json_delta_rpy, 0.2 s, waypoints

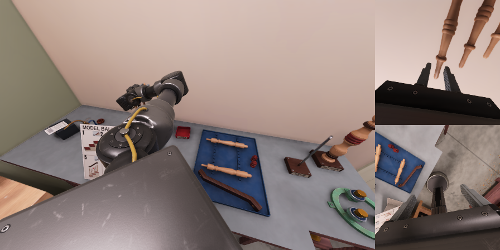R 444 -107 566, 0 0 -100, 0 -100 0, 110. L 242 894 392, 71 71 0, -71 71 -1, 32. Base. Head 60 42. Camera 92 73 758, 37 64 -67, 87 -50 0

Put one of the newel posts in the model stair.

{"right": {"position": {"x": -0.1, "y": -0.4, "z": -0.2}}, "left": {"position": {"x": -2.9, "y": -3.2, "z": 3.1}, "rotation": {"roll": 0.1, "pitch": 0.1, "yaw": 0.0}}, "base": {"forward": 0.1, "left": 0.0, "turn_left": 0.0}}
